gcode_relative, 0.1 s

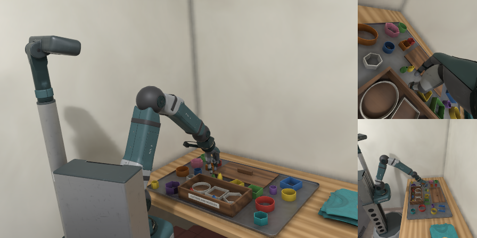R 574 -105 92, -6 -2 -100, 98 -18 -6, 12, tips 16 28 125, 15 66 126, 6 43 74. Camera -779 -575 780, 87 40 -29, 39 -92 -8

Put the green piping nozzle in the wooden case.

G91 G1 X12.1 Y4.4 Z-7.8 A-0.7 B-0.7 C1.9 S11.6
